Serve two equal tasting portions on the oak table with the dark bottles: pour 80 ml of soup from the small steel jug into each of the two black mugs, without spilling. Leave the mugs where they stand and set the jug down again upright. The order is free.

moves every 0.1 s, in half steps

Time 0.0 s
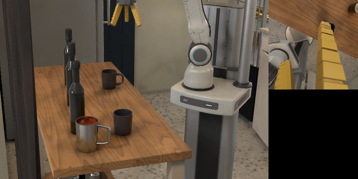C521 R496611754500600500414500551101e561556743

R498500498
R499504490500498500500
R497508477500496502500
R495512463500494502500
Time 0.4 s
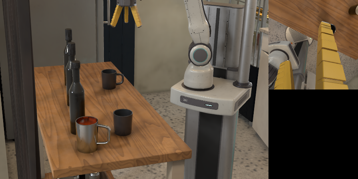C521 R496612751499600500413499550101e562556743

R495516451499492504500
R495522439499490504500
R492524428499486504500
R492528420499486506500
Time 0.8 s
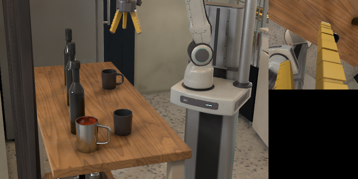C521 R495616738496600500409497542101e563555740

R491530414499486506500
R491532408499484506500
R490534402497484508500
R491536398497484508500
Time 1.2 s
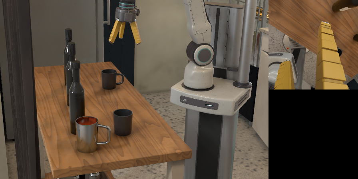C521 R493624718491600498405493532101e562556736

R492536394497486508500
R490538389495486507500
R491540385495488507500
R489540383495490505500
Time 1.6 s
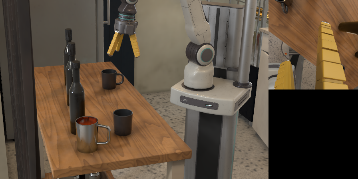C521 R491632695487599494403489523101e557557729

R489538383493490505500
R491540383493492507500
R491540383491494507500
R491538383491496505500
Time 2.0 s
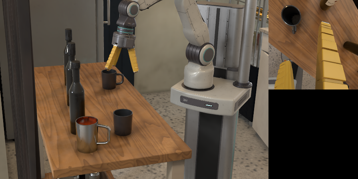C521 R489640671484598488403487518101e550562719

R491538383491496505500
R491540385491498505500
R490538389491498505500
R492536394491500503500
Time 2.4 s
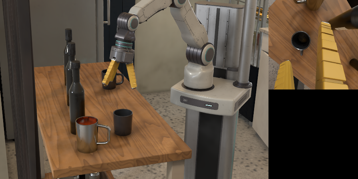C521 R487648648482597483403485517101e544570705

R491536396491502503500
R493536400490502502500
R492534406490502502500
R493530412491502503500
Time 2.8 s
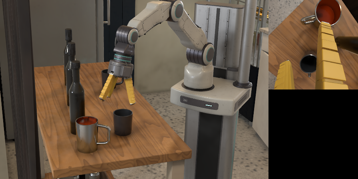C521 R485656627481596477403485519101e539582692

R492528418492502501500
R492524428492504501500
R495522439492504501500
R497516449494502501500
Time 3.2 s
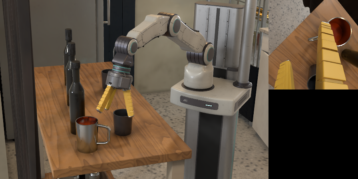C521 R484661612480594473404486522101e536595682

R496512461
R498508475496500501500
R499504490
hold
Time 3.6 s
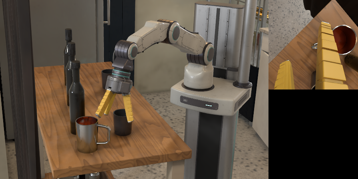C521 R484663608479594472404485523101e535601679

R500498502500500500500
R500498502
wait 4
R498498502
hold
